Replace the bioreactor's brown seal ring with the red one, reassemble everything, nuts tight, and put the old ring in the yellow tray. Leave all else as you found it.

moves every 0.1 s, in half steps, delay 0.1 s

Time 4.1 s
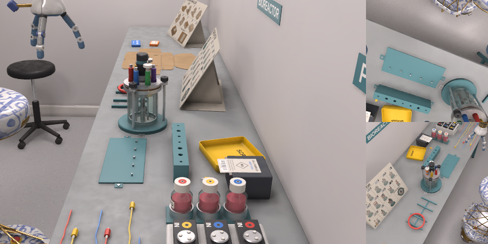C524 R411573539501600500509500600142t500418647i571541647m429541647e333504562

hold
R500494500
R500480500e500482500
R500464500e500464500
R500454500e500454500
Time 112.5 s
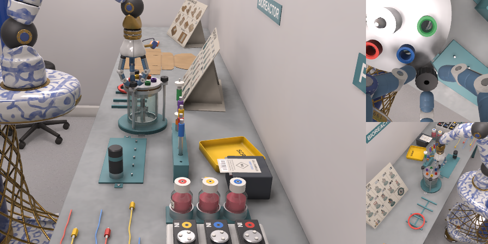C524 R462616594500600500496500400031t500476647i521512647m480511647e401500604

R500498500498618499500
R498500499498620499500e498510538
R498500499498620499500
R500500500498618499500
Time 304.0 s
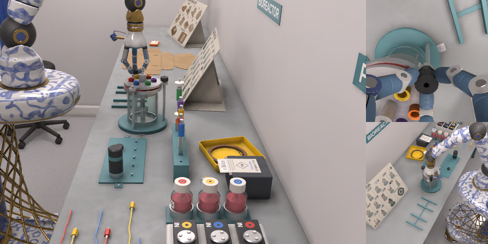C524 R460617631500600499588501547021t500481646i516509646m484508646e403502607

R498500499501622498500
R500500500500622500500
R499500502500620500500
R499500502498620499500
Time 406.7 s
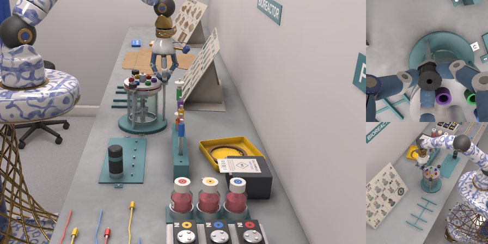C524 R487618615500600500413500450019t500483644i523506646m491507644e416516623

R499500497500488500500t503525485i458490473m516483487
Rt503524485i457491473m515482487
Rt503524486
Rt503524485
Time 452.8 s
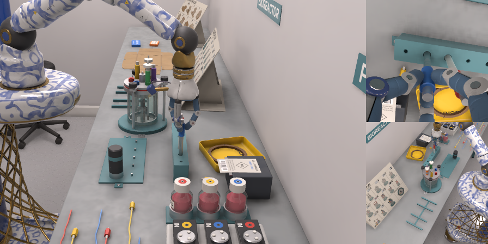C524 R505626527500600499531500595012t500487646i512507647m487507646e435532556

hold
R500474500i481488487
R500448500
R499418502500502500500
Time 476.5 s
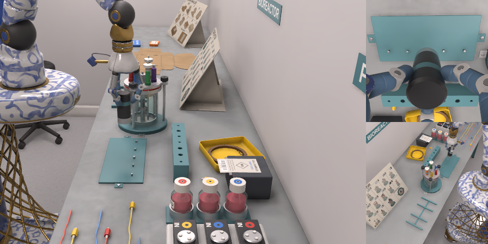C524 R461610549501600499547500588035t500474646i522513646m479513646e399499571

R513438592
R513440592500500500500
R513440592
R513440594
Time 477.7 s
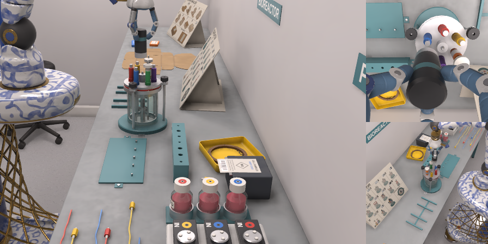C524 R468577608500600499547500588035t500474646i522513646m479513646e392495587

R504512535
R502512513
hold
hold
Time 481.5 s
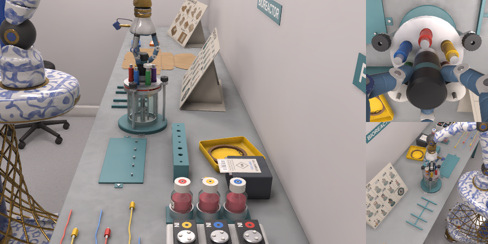C524 R468601613500600499547501588036t500474646i522514646m478513646e402498588

Rt500499500i501501500m499501500
Rt500499499i501501499m499501499
Rt500498500i502501500m499501500
Rt500493500i507504500m493504500
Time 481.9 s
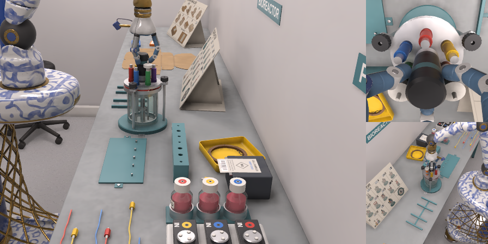C524 R468601613500600499547501588041t500470646i524515646m476514646e402498588

Rt500493500i506503500
Rt500496500m495503500
Ri502500500
hold
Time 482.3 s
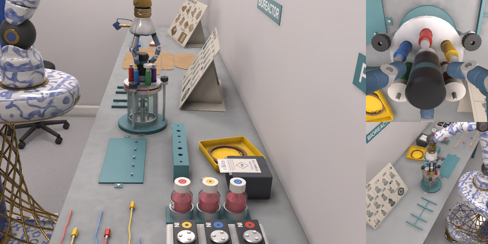C524 R468601613500600499547501588054t500465646i530518646m470518646e402498588

hold
R500474500
R500448500
R497424501
R494412499
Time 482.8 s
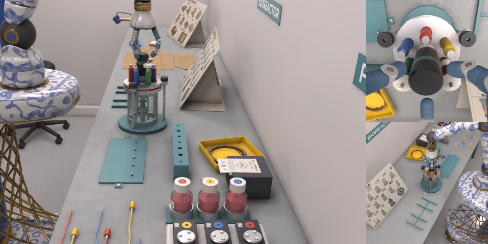C524 R468591613500600499547501588054t500465646i530517646m470518646e398497588

R476412493
R456422488
R436440482
R424458480
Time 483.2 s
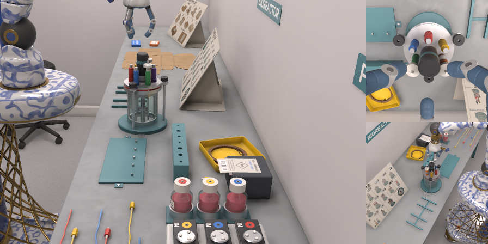C524 R460575611500600500547500588054t500465646i530517646m470518646e384493588

R432474480
R448484485
R474494493
R490498497
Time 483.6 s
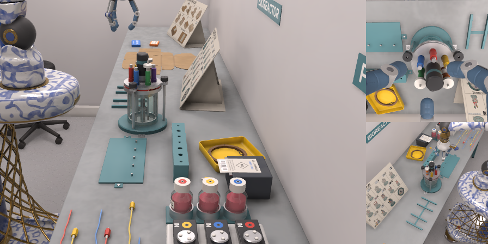C524 R448571608500600500547500588054t500465646i530517646m470518646e371492589

hold
hold
hold
hold
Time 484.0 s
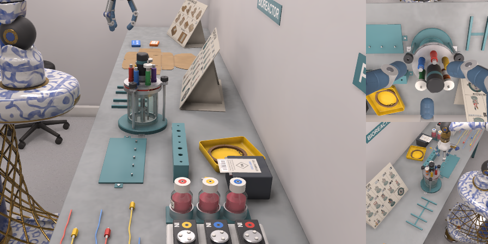C524 R448571608500600499547501588054t500465646i530517646m470518646e371492589

hold
hold
hold
hold
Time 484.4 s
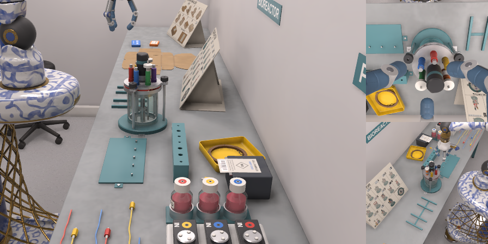C524 R448571608500600499547501588054t500465646i530517646m470518646e371492589

hold
hold
hold
hold
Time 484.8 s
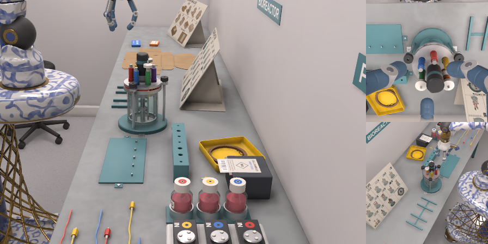C524 R448571608500600499547501588054t500465646i530517646m470518646e371492589

done
